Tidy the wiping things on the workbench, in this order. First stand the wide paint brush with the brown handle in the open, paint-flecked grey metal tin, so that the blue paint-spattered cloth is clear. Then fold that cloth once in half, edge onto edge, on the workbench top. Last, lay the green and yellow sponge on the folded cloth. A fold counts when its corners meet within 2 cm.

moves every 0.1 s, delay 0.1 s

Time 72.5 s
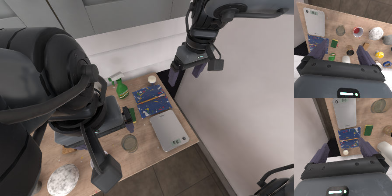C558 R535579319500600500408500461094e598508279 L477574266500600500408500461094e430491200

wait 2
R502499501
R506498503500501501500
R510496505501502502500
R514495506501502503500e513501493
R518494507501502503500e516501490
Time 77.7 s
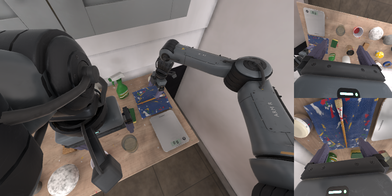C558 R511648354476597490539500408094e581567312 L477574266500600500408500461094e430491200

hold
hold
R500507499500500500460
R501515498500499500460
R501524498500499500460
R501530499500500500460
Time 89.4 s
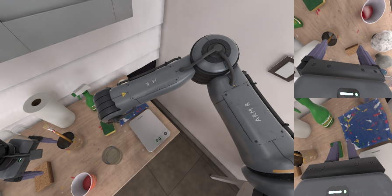C558 R452635313467584544589511545028e539547304 L405619257501600508489508401094e378535184

hold
hold
hold
hold
R505502503498502500500 L505503504500500500460
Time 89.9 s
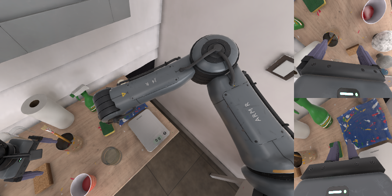C558 R452635313468584544589511544028e539547304 L405619257501600508489509401094e378535184

R512506506496504499500 L510507509500500500460
R523510512492507498500 L519513517500500500460
R531514517489510497500 L526518523500500500460e506499537
R538517521488511497500 L531521527500500500460e507504544
R541518522487511497500 L532522528500500500470
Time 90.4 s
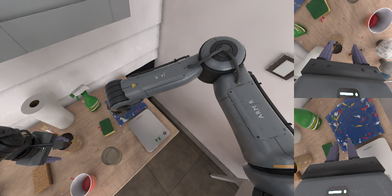C558 R464640319476590535594513531028e546550308 L415625265501600508489508401051e380534195

R542519523487511497500 L533523528
R542519523488511497500 L532523528
R541518522488512497500e529511505 L532522529
R540518521487512497500e525509503 L532522528
R538516520487511497500e520509502 L532522528
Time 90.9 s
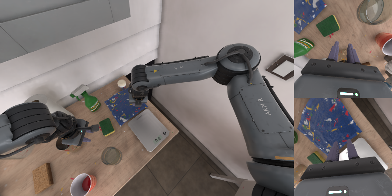C558 R487650332486598516599513506028e563557312 L433638281501600508489508401028e389537222

R534515517488511497500e515508501 L532522528
R524510512491508498500e510508501 L532522529501500500500
R515506508495505499500e506505501 L532522528
R507503504 L531521527
L528520524
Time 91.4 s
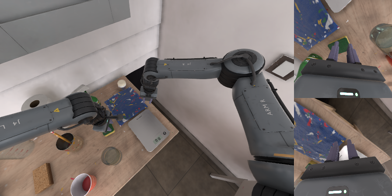C558 R501657339491600501599509489028e571562313 L453653298501600508489508401028e407546246

L520514518
L512508511
L505504505
hold
L500500500
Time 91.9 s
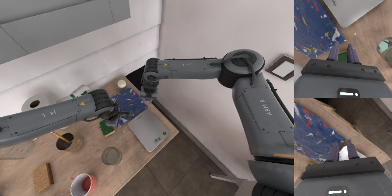C558 R501657339491600501599509489028e571562313 L459657304501600508489508401028e414550252

hold
R500501500 L500500500
R499506500 L500506500
R499514499 L500514500
R499522498 L500522500
R499527498 L501527500
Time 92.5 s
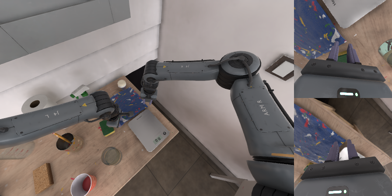C558 R501661339491600501599509489028e570563313 L459661304501600509489509401028e414552253

R500523499 L501523500
R500516500 L500515500
R500510501 L499511500
R500508500 L500509500
R500505500
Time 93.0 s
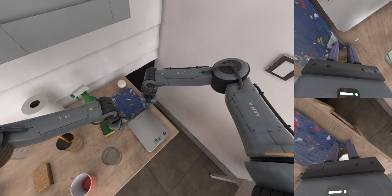C558 R501671338491600501599509489028e568570313 L459672304501600508489508401028e416560255

hold
R500502500
hold
R499502500500500500472 L500501500500500500472
R495502501 L501501504
R491502501 L501501509
R491502501
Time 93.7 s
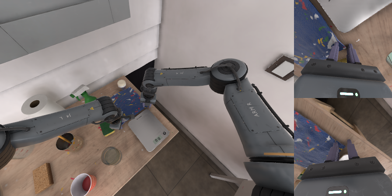C558 R500671339492600501599508489028e567570313 L459672305501600508489508401029e416560255

R496502500 L500502503
hold
L501502497
hold
hold
hold
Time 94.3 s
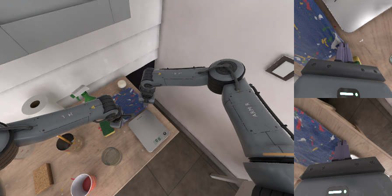C558 R497671339491600501599509489002e566570313 L459671307501600509489509401002e417560256

hold
R500497501500502500500 L498496501501499500500
R497490504500504501500 L495488505502496501500
R493480510501507502500 L491479511504493501500
R489473515502509502500 L488472516505491501500
R486472518502510503500 L485472519506489502500
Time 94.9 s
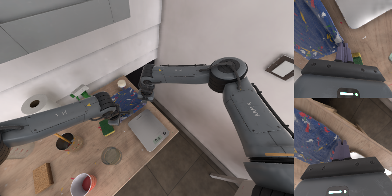C558 R495663343489599504597512480002e565567313 L456663311499599515499514401002e415556254

R484476519501511503500 L483476521507488503500
R484482519502513504500 L484483521508487503500
R484488520503515504500e491496499 L484489521509486503500
R484495521503516505500 L483496521509485502500e503500501
R482499522503516505500 L483500522509485502500e505503503
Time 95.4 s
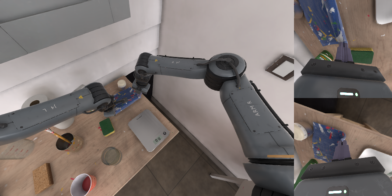C558 R486654354483598511588520457002e560565313 L447654323488595527522529407002e415552253

R481503523503516505500 L482502523510485503500
R481507523503516505500 L481506523509485503500
R482512522503516505500 L482511522509485503500
R483517521503514504500 L484515522509486503500
R485519519503512504500 L485518520508488502500
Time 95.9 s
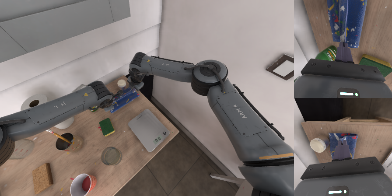C558 R476659366479595521569530434002e548572311 L437658336474589538545546423002e419559257

R487519516502511503500 L486519517507489502500
R492516511502508502500 L490517511505492502500
R495512506501505502500 L495512506503495501500
R499506503501503501500 L498506503
L499502501501499500500
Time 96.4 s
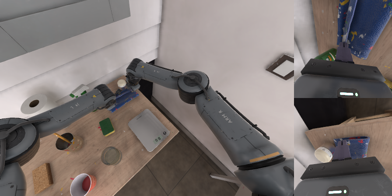C558 R471666372479594526559534427002e541578308 L432666342467585541553552433002e423566259

hold
R500500500
R500500500500500500516 L500500500500500500517
hold
hold
hold
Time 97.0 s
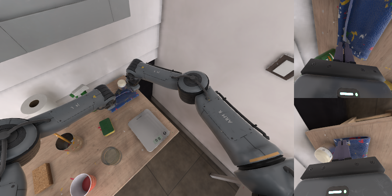C558 R471666372479594527559534427014e541579308 L432666342467585541553553434019e423567259

hold
hold
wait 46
R503493497 L503494497500498499540
R507485494 L505487492501495498540
R515475495 L508479487502491496540
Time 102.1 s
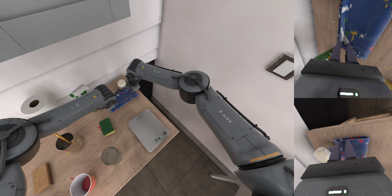C558 R472664371479594527559534427018e545576310 L433664341467585541555553435019e422565259

R524468498 L509476482502487494540
R532470510e532478507 L507482483502485492540
R537476522499500500500 L504493487502484492539
R538479526 L501498489502484492500
R537482525 L501499488503484492500
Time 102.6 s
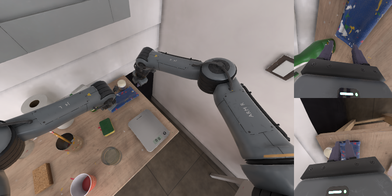C558 R486651374479594527559534427018e558568313 L436656333468587537574547452059e418561257

R528486519 L500499486503484492500
R517491512 L501500484502484492500
R507496506 L500500482502484492500
R502499502 L500499481503484492500
L500499480503484492500
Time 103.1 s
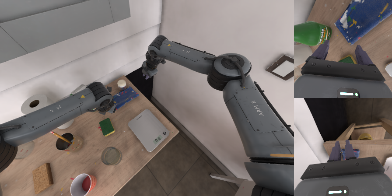C558 R499644383479594527559534427018e565565313 L437656325471590532591536480082e412563253

L500498479502485493500e489494492
L501499480502485492500e491490493
L501499482503484492500e490493492
L501499482503484492500e488500491
L501498483502484492500e487502490
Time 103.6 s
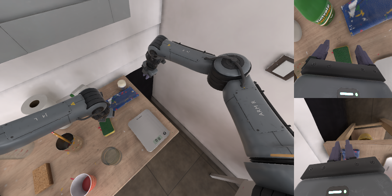C558 R499644383479594527559534427018e565565313 L437655314476593529597522511082e405561249

L501499484502484492500e489498491
L501499485502484492500e490494491
L501499485502485492500e491494491
L501500486502486493500
L501500490502489495500
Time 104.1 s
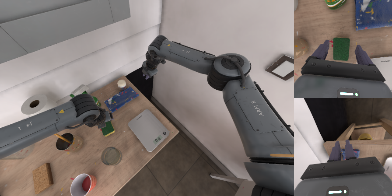C558 R499644383479594527559534427018e565565313 L438654305482595527591506541082e399559243

L500499494501493497500
hold
hold
hold
L501505500
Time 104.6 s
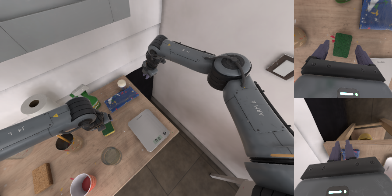C558 R499644383479594527559534427018e565565313 L438654302484595526586501551082e397560241

L501511500500501500500
L501517500500502499500
L501521500501502500500
L500522499
L501521500500501500500
